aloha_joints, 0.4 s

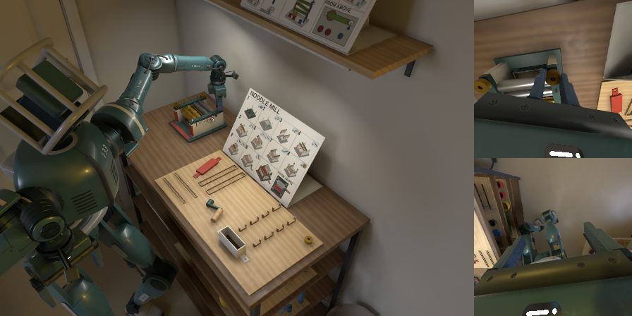R joints 129 70 -90 128 -55 109 -100, 281 -266 1114, -1 0 -100, -26 -97 0, 110. L joints 56 112 -81 63 -68 76 -13, 138 763 919, 0 0 -100, 61 -79 0, 26. Torso joints 359. Base. Camera 785 -533 1854, -30 69 -65, 92 39 0
[0.975, 1.962, -1.417, 1.098, -1.182, 1.320, -0.235, 0.23, 2.249, 1.215, -1.569, 2.243, -0.959, 1.903, -1.747, 1.00, 0.359, 0.000, 0.000, 0.000]

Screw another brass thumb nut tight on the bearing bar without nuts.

[1.016, 1.962, -1.434, 1.101, -1.204, 1.331, -0.977, 0.21, 2.250, 1.215, -1.569, 2.243, -0.958, 1.903, -1.747, 1.00, 0.359, 0.000, 0.000, 0.000]
